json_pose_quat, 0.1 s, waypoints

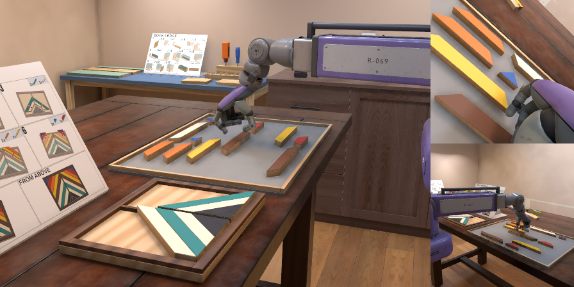R 610 -141 43, -21 0 -98, 98 -1 -21, 22, tips 17 19 106, 17 77 106, 7 36 87, -8 31 78, -18 32 70. Base. Camera 210 1158 392, 32 -91 -27, -94 -33 1
{"arm": {"position": [0.610, -0.141, 0.043], "rotation": [0.075, -0.707, -0.699, 0.075], "gripper": 0.022, "thumb": [0.017, 0.019, 0.106], "index": [0.017, 0.077, 0.106], "middle": [0.007, 0.036, 0.087], "ring": [-0.008, 0.031, 0.078], "little": [-0.018, 0.032, 0.070]}, "base": [0.000, 0.000, 0.000]}

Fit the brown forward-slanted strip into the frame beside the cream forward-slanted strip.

{"arm": {"position": [0.611, -0.156, 0.038], "rotation": [0.072, -0.709, -0.697, 0.078], "thumb": [0.017, 0.020, 0.105], "index": [0.017, 0.076, 0.106], "middle": [0.007, 0.037, 0.087]}, "base": [0.000, -0.001, 0.000]}
